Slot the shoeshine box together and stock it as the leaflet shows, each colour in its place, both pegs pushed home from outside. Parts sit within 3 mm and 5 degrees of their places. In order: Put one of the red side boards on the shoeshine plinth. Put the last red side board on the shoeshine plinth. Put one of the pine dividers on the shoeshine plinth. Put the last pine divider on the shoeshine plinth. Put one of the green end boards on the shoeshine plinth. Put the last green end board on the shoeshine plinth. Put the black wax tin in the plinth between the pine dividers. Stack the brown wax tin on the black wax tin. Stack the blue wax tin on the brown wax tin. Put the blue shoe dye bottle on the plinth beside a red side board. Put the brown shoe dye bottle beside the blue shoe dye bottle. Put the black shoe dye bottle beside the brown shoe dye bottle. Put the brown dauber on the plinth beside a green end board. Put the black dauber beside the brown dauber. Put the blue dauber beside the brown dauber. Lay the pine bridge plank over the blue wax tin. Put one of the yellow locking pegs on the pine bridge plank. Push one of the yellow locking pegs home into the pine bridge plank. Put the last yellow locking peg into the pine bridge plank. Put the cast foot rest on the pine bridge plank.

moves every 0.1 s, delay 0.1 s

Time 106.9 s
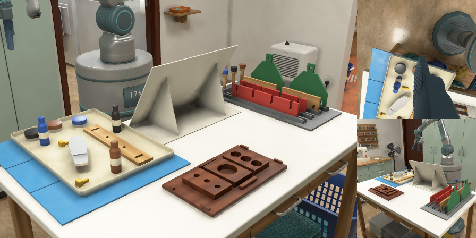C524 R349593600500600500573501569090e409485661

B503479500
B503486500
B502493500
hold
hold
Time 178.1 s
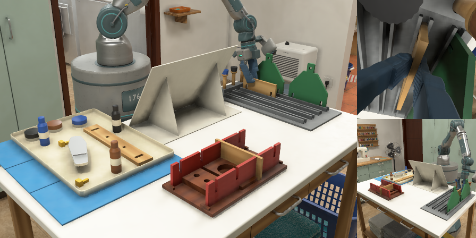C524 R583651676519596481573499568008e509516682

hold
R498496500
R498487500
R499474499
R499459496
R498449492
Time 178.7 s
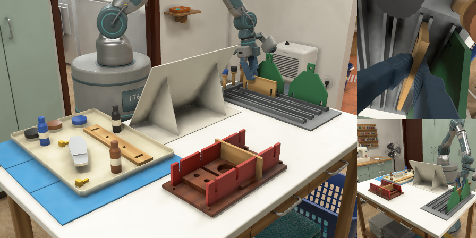C524 R583644676519596481573499568008e504511681

R497447482
R497453471
R497464460
R496473452
R494480447
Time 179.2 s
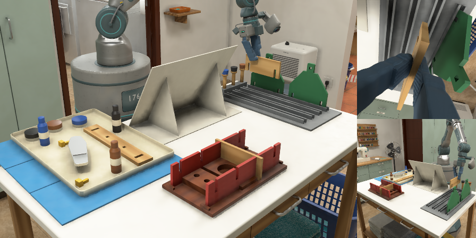C524 R582621661519596481573499568008e493501673

R493483446
R493485446
R492485446
R491486446
R490487446
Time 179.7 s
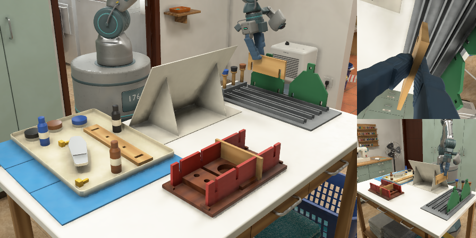C524 R579613632519596481573499568008e488498661

R489490446
R487491446
R485494446
R483495446
R481499447
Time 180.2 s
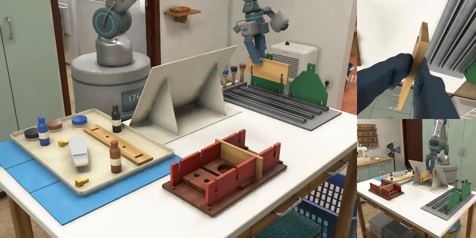C524 R573609603519596481573499568008e485499648

R478502448
R475506450
R472510452499499500500
R471511453
R471511453
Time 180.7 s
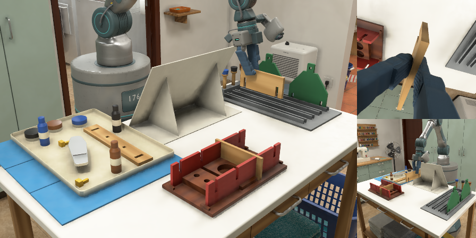C524 R561612576520596481573499569008e482502635

R471510453
R471509453
R471507453
R471507452
R471506452
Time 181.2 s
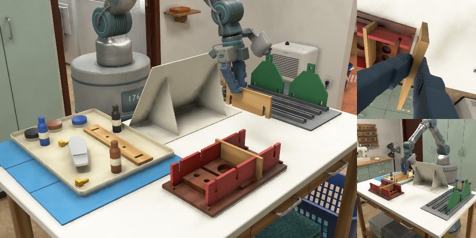C524 R547618550520596481573499569008e478508621

R472506452
R473505452499499500500
R473505453
R473504452
R473504453
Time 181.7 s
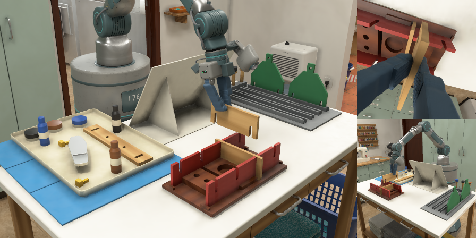C524 R532622523520596481572499570008e473519606

R475505456
R478507462
R486512477
R494517491
R499512499
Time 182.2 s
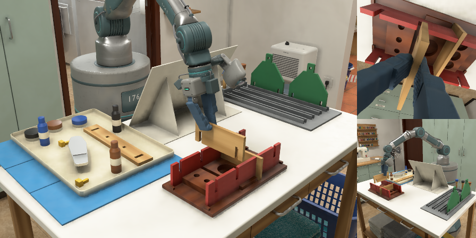C524 R522627504520596481572499570008e470530596

hold
hold
hold
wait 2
R500498503
R501498503
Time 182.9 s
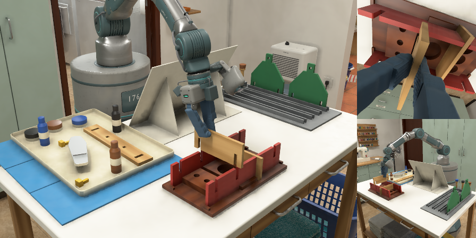C524 R522630504519596480572500569008e470530596

hold
hold
hold
R499499502
R499500502
R500503501500499499500
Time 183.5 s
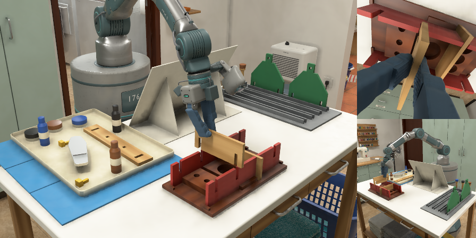C524 R522630504519596480572500569008e470530596

R500507501
R500513501500500500500
R500517502
R500517502
R500514502
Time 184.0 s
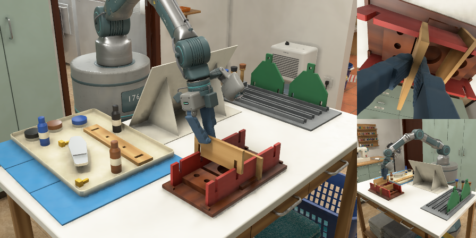C524 R522637504520596481572499570008e471534594

R500511502
R500509502
R500509502
R500512501
R500514501
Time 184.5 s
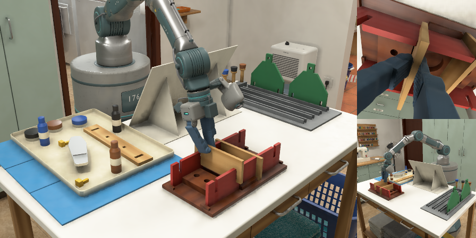C524 R522643504520596480572499570008e472538592

R499513501
R499509502
R500505502
R500502502
hold
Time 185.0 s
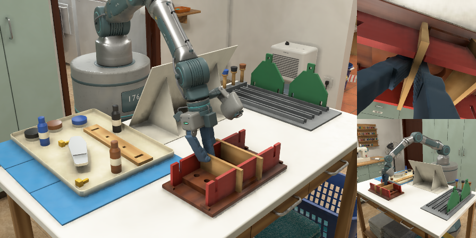C524 R522649504520596480572500570008e472540591

hold
R500500502500500500515
R500500502500500500508
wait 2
R500497502
R501495503
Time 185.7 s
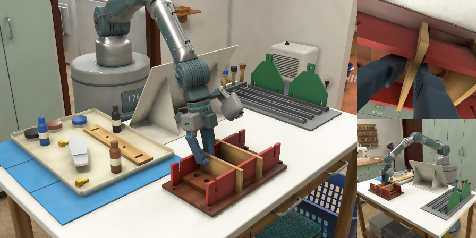C524 R522650504520596480572499570016e472540591

R501487503
R501476502
R502463505500500500507
R506456512
R513459524
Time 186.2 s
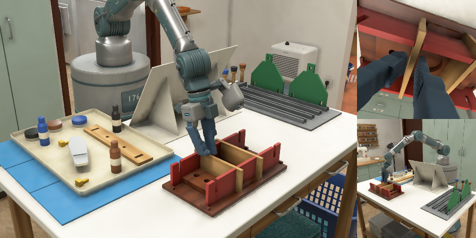C524 R523638505520596480572499570019e471532595

R520471537
R524480546
R525484548
R524485548500500500500
R524486548
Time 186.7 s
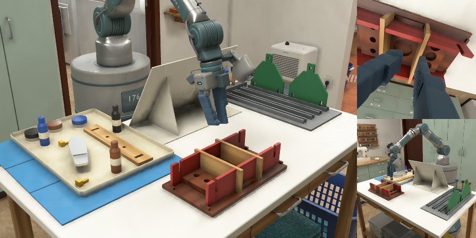C524 R534625526520596480572500570023e475516610

R524486549
R524486549
R523487549
R523488549
R523488549
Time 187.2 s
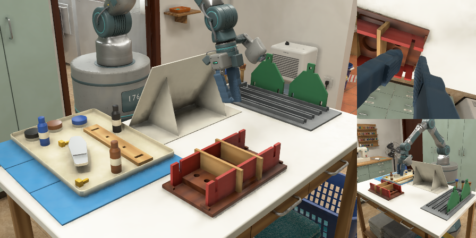C524 R548618554520596480572500570023e479506626

R523488549500500499500
R522489549
R521490550
R521491550
R520491550500500500500
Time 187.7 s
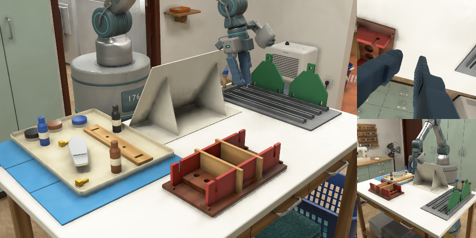C524 R559614578521596479572499569023e481500640

R520492551
R520492551500500499500
R519494550
R518494550500500499500
R518495551
